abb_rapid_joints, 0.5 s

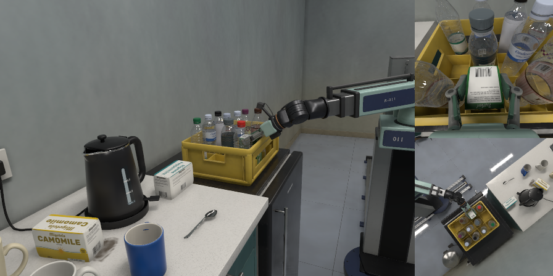R joints 53 86 32 32 -47 -46 59, 365 -606 81, -1 -84 -54, -100 1 0, 65. Torso joints 661. Base. Camera 1465 -199 455, -84 -46 -30, -46 89 -6
MoveAbsJ [52.6,85.9,31.6,31.6,-46.5,-45.6,59.1], vmax, fine, tool0;
g_MoveTo 64.5;
Set_torso [661.2];
Set_base [0.0,0.0,0.0];

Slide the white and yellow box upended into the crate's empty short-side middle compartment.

MoveAbsJ [52.5,86.2,30.1,30.1,-46.3,-45.5,58.9], vmax, fine, tool0;
g_MoveTo 81.6;
